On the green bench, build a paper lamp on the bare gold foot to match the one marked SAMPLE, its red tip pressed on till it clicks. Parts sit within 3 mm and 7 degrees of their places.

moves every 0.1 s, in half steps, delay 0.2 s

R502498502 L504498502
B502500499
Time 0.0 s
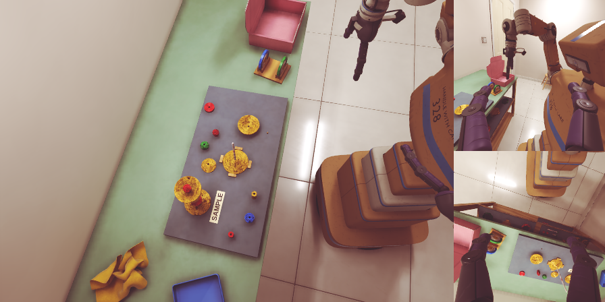C567 R577677393500600500502500400126t500426646i500574647e628615419 L601647308504510599598483498126t500575646i500426647e627684211

B507501498
B515503496
R500500502 L498498502 B523505494
B530506491
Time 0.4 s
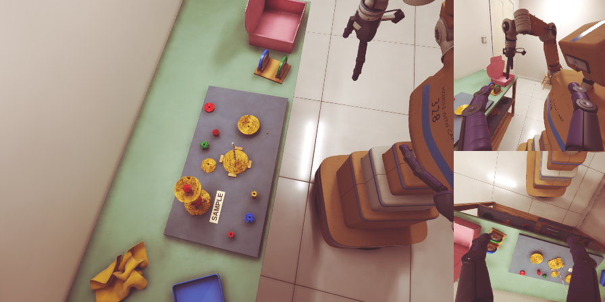C567 R574677394500600500502500400126t500426646i500574647e626615418 L598647308504510599598483498126t500575646i500426647e623684211

B535506490
B540507488
B544508487
B546508487
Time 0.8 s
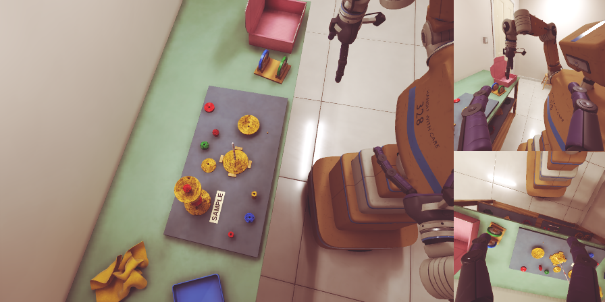C567 R563677393500600501499501400126t500426646i500574647e617615417 L585647307507510599598483495126t500575646i500426647e611684210

B548508486
B547508486
B545508487
B543508488
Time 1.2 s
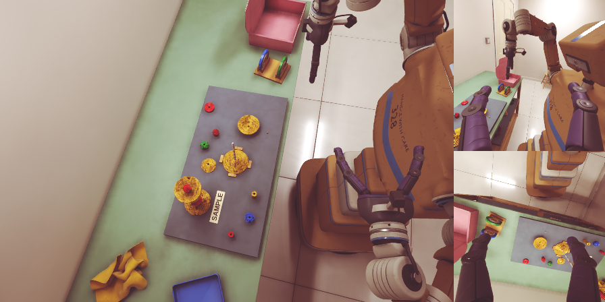C567 R546677393500600501495501400126t500426646i500574647e601615415 L564647307510510599598482491126t500575646i500426647e586684208

B538507489
B533506490
B526505492
B519504495
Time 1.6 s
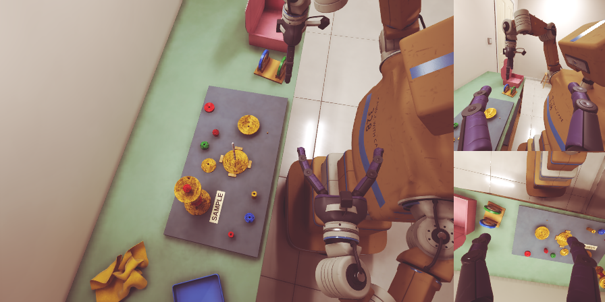C567 R529677394500600501492501400126t500426646i500574647e584615414 L544647307514510598598482488126t500575646i500426647e560684208

B511502497
hold
hold
hold
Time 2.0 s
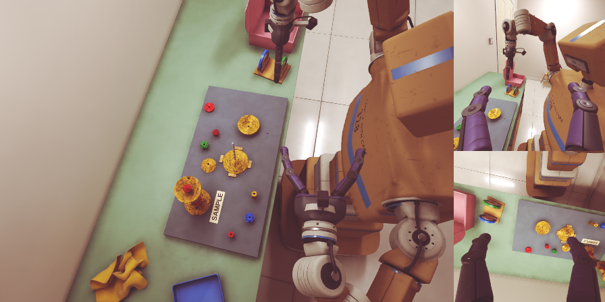C567 R524677395500600501490501400126t500426646i500574647e579615414 L538647307515510598598483486126t500575646i500426647e553684207

hold
hold
R488514502500500502500t500509500i500491500 L496514502494496486500t500491500i500510500
R472532505500498506500t500512500i500488500 L492532502485492471500t500488500i500512500
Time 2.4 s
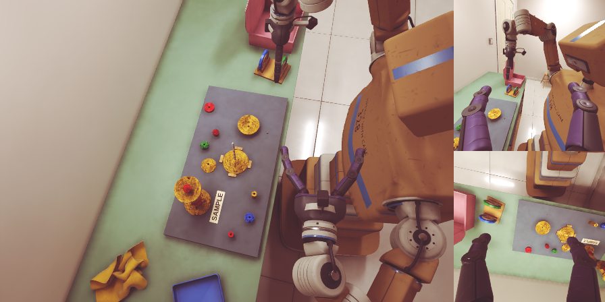C567 R525677395500600500490500400126t500426646i500574647e579615414 L538647307515510598598483487126t500575646i500426647e553684208

R454552508500498508500t500511500i500489500 L484550509476488453500t500489500i500511500
R442564508500498512500t500508499i500490499 L479556517470482443500t500492500i500511500
R434574508499496516500t500506500i500489500 L479552523468476435500t500493500i500511500
R430576508499494520500t500505500i500489500 L485540527468472433500i500511500
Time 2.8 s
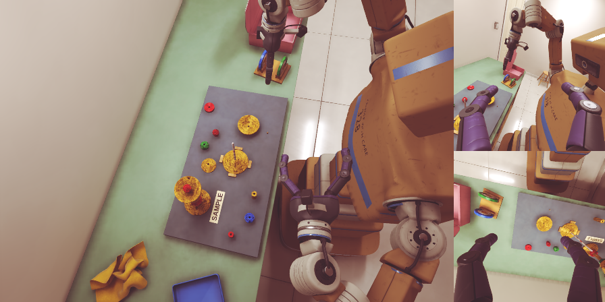C567 R517685395496600501491501400107t500438646i500561647e574618418 L536655308513518598591458496107t500562646i500438647e553684207

R428576509499494524500t500506500i500488500 L487532526468470433500t500494500i500511500
R430576508501494524500t500507500i500489500 L489528522470466435500t500494500i500511500
R430576506501494524500t500508500i500489500 L491524518472462437500t500493500i500511500
R430576506501494524500t500508500i500495500 L490522514472460439500t500492500i500511500
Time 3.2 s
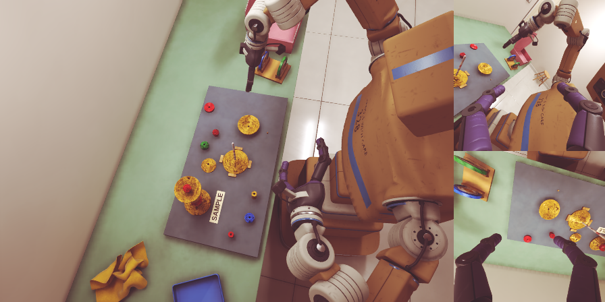C567 R502701397483599500496500400086t500445646i500548647e564626424 L531664313507535593559423525086t500555646i500452647e548680212

R430576508499494524500t500508500i500495500e455558520 L490520512474458439500t500492500i500512500
R432576510499494522500t500508500e451568522 L490518512474456441500t500492500i500512500e487452524
R432576510501496520500t500503500i500499500e452570512 L490516510476452443500t500492500i500512500e499442516
R432576508501496518500t500504500i500489499e456566500 L492516506476448445500t500492500i500506500e506440514
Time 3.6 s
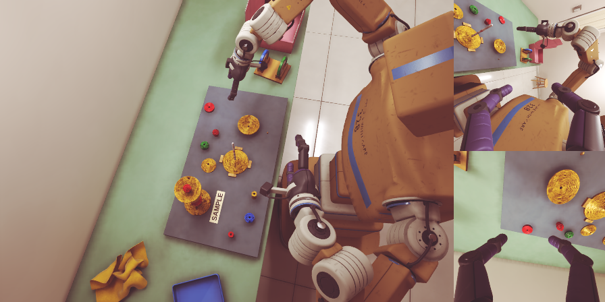C567 R486718398469595500500500400068t500455646i500540647e555636428 L529670315500551586509415551063t500545646i500465647e542673217

R434576506501496516500t500503500i500499500 L494516504478446447500t500489500i500505500e507442516
R440574506t500508499i500489498e460572489 L492514502480442449500t500488500e511440520
R456558506500500506500t500502500i500504500e468564489 L492514502482440451500t500498499i500505499e515440518
R474540505i500501500e480544491 L494514500482440453500t500491497i500516495e513442522
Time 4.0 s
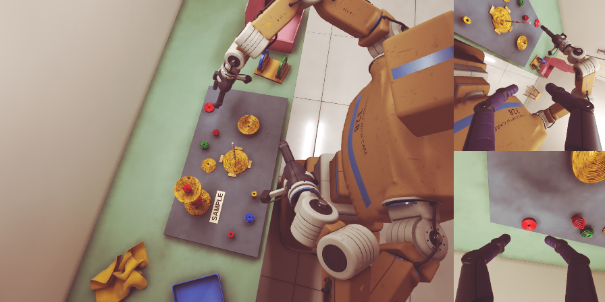C567 R472734399460591499502500400057t500460646i500534647e546650428 L526674316494566575457431558043t500534647i500474647e543661220

R488520502t500500501i500504501e490522492 L496512500482436455500t500496499i500504499e513442526
R498506502t500501500 L496512498485434459500t500489498i500511497e515444529
L494512498487430460500t500501501i500494502e513448532
L494512496487430464500t500501501i500492502e513450534
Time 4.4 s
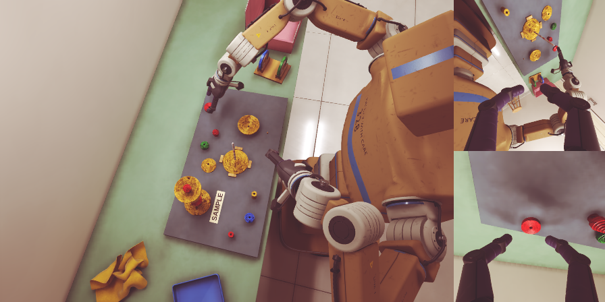C567 R466742400458591499502500400056t500463646i500536647e541659426 L523679316487579560412462530024t500524645i500483645e547645226

L496516496487430466500e515452535
L498520494489428470500t500501501e517454535
L498524492491426472500e511462536
L498528488491424476500e509466536
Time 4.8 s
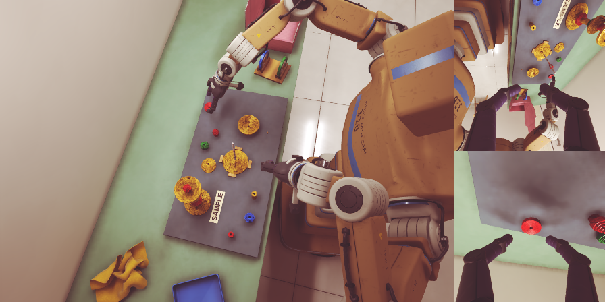C567 R466742400458591499502500400055t500464646i500536647e541659427 L522682314482587546402485491032t500525646i500477646e550638231

L495534482491424478500e505474536
L495538478493424482500e501482532
L495538472494426486500e505482526
L495536470496432490500e503486524
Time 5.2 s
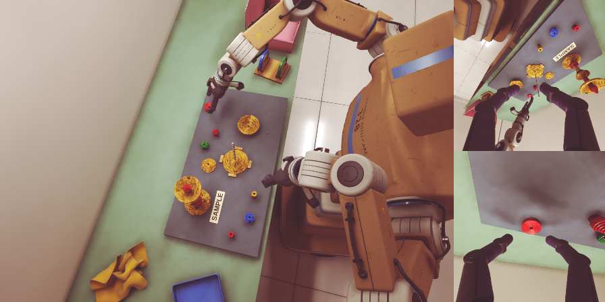C567 R466742400458591499502500400055t500464646i500536647e541659427 L520689311477593529420498441033t500526646i500476647e552631238

L497532478498448494500
L502532486498468498500
L502534494498484498500
L504536500
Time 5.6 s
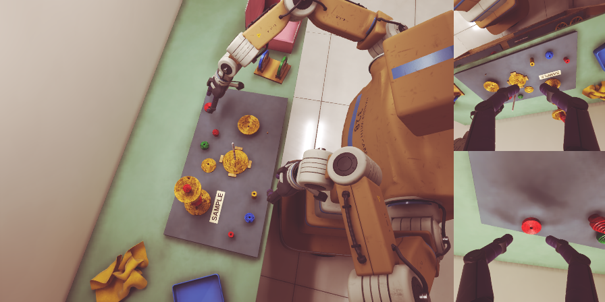C567 R466742400458591499502500400055t500464646i500536647e541659427 L519698305473595515453500412033t500526646i500476647e552628242

L504524502
hold
hold
hold
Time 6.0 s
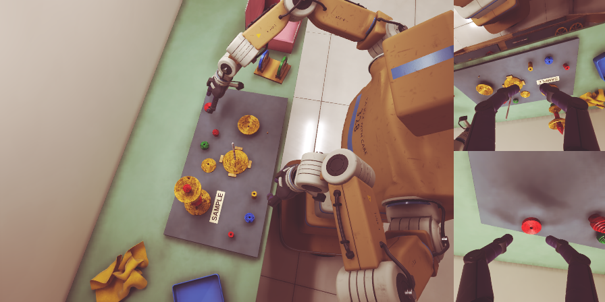C567 R466742400458591499502500400055t500464646i500536647e541659427 L519703305473595513456500410033t500526646i500476647e550630243

L502498500
hold
R504496500 L502496500
R504494500
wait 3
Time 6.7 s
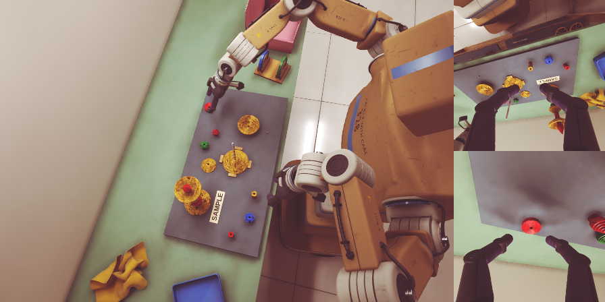C567 R466742400458591499502500400055t500464646i500536647e541659427 L519703305473595514455500411033t500526646i500476647e550630243

R502516498
R502534496
R502536496500498502500
R502526498t500505500i500495500
R502512500
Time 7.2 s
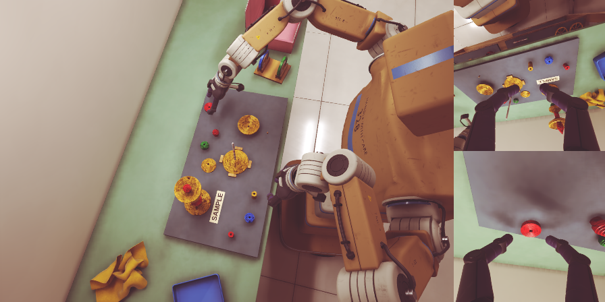C567 R466745400458591499502500400055t500464646i500536647e540661426 L519703305473595514455500410033t500526646i500476647e550630243

R504506500t500505500i500495500
Rt500505500i500495500
Rt500505500i500495500
Rt500505500i500495500
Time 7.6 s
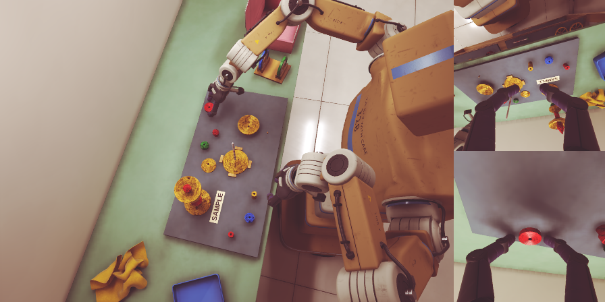C567 R466749399457590499503500400047t500468646i500532647e540664427 L519703305473595514455500411033t500526646i500476647e550630243

Rt500505500i500495500
Rt500505500i500495500
Rt500501500i500498500
Rt500503499i500493498
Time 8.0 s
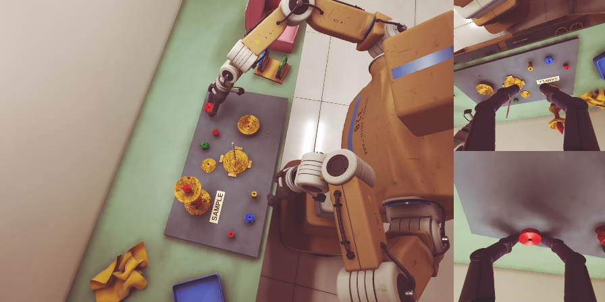C567 R466749399457590499503500400037t500474646i500528647e540664427 L519703305473595514455500411033t500526646i500476647e550630243

Rt500507498i500488497
R502496502t500509497i500485496
R502482500t500506498i500491498
R504464496t500505498i500493498
R511446480500496500500t500503499i500495499
R519434463500492500500
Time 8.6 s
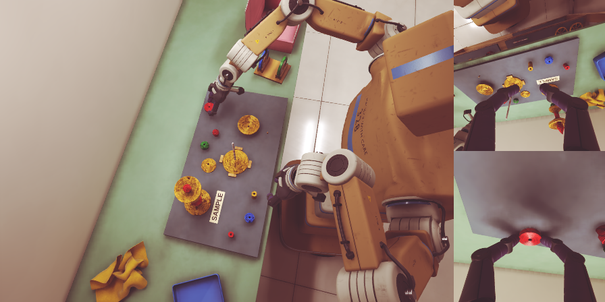C567 R466747399457590499503500400034t500475646i500526647e540662427 L519703305473595514455500411033t500526646i500476647e550630243

R526428447500486500500
R532426435500482500500t500504499i500494498e513452474
R533426427500480498500e515452469
R533430427500478498500t500505499i500492498e513458468
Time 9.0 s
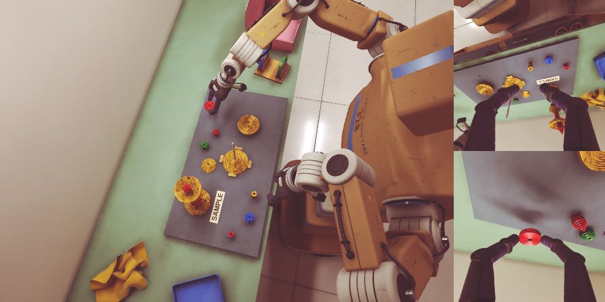C567 R470734391457590495511500401035t500475646i500527647e543652424 L519703305473595514455500411033t500526646i500476647e550630243

R535432423500476500500t500506498i500491498
R537436425500476500500t500507498i500490498
R537436423498478500500t500504499i500494499
R537438423498480498500i500495499
